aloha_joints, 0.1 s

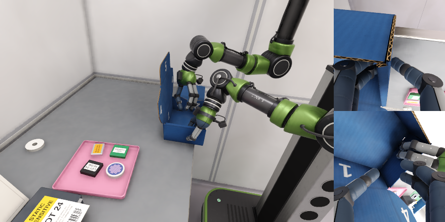R joints -20 -5 112 -5 -85 -108, 433 -23 112, -8 54 -84, -69 58 44, 33, tips 0 -25 146, 12 26 147, -12 24 147. L joints -42 -11 105 -41 -101 -47, 399 68 38, 38 -8 -92, 4 100 -8, 6, tips 0 10 144, 12 -13 146, -12 -12 146. Torso joints 752. Base. Camera 412 665 512, 11 -84 -53, -98 -17 6
[-0.726, -0.197, 1.827, -0.710, -1.762, -0.818, 0.04, 0.000, 0.010, 0.144, 0.012, -0.013, 0.146, -0.012, -0.012, 0.146, -0.350, -0.091, 1.963, -0.090, -1.489, -1.893, 0.26, 0.000, -0.025, 0.146, 0.012, 0.026, 0.147, -0.012, 0.024, 0.147, 0.752, 0.000, 0.000, 0.000]

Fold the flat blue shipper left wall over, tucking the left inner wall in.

[-0.725, -0.197, 1.825, -0.710, -1.761, -0.816, 0.00, 0.000, 0.006, 0.143, 0.012, -0.012, 0.145, -0.012, -0.006, 0.145, -0.367, -0.078, 1.935, -0.036, -1.498, -1.727, 0.17, 0.000, -0.019, 0.146, 0.012, 0.020, 0.147, -0.012, 0.018, 0.147, 0.752, 0.000, 0.000, 0.000]
